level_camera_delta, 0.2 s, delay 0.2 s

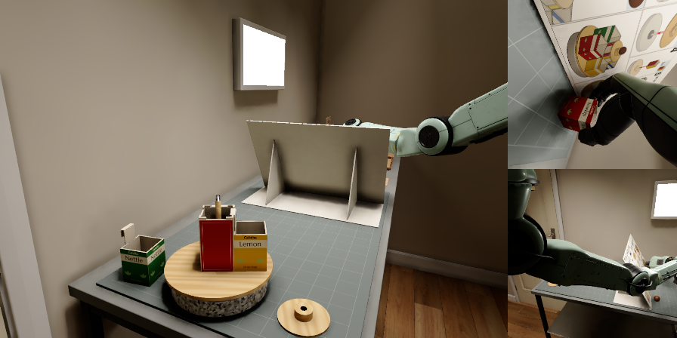R 146 303 1127, -63 59 50, -63 0 -78, 67, tips 19 13 149, 31 99 150, 8 99 150, -14 48 80. Base. Camera 375, 0 26 97, 100 0 0

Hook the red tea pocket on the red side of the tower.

R496510504500500500487t500506500i500492500m500492500r500500500 B500500500
